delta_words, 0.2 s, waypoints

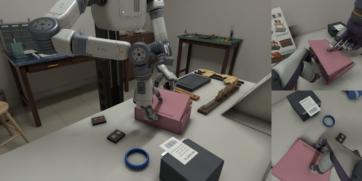R 81 351 568, 47 78 41, -34 59 -74, 62, tips 15 8 124, 24 85 126, 6 85 125, -10 41 66, -21 39 60. L 115 353 674, -27 91 -31, -77 -1 64, 31, tips 15 -15 124, 15 -78 125, 6 -43 74, -10 -40 66, -21 -40 59. Camera 1224, 0 44 90, 100 0 0

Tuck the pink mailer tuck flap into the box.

R right 1 down 4 away 3 tipnear 5 tipleft 2 close 2t500502500i500501500m500500500r500500500l500500500 L away 1 tipaway 0 close 1t500500500i500500500m500500500r500500500l500500500
